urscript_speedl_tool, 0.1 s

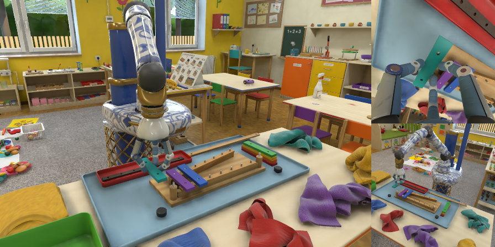R -87 364 653, -1 100 -1, 85 1 53, 31, tips 0 -29 147, 15 11 147, -20 12 146. Base. Camera 466, 0 34 94, 100 -1 0

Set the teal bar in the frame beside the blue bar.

speedl(in_tool([-0.043, 0.261, -0.012, 0.01, 0.02, -0.04]), a=5)
rq_move(225)
set_thumb([0.000, 0.000, 0.000])
set_index([0.000, 0.000, 0.000])
set_middle([0.000, 0.000, 0.000])
set_base([0.000, 0.000, 0.00])
